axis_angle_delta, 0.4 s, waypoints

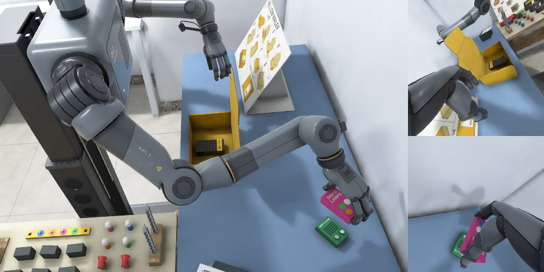R 678 -314 139, 1 0 -100, 59 -81 0, 95, tips 16 -11 122, 29 102 125, 6 98 125, -17 96 121. L 381 264 165, 3 -9 -100, -32 94 -9, 61, tips 17 -8 124, 27 -85 125, 6 -85 124, -16 -86 121. Base. Camera 346 -791 932, -2 69 -72, 100 -5 -8

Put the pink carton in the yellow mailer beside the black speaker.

right position: 0.0 0.0 0.0; gripper: 7.3; thumb: 0.2 2.8 0.3; index: -0.1 -1.3 0.2; middle: 0.0 -0.3 0.0; ring: 0.0 -0.3 0.0
left position: 0.0 0.0 0.0; thumb: 0.0 0.0 0.0; index: 0.0 -0.1 0.0; middle: 0.0 -0.1 0.0; ring: 0.0 0.0 0.0
base: 0.0 0.0 0.0
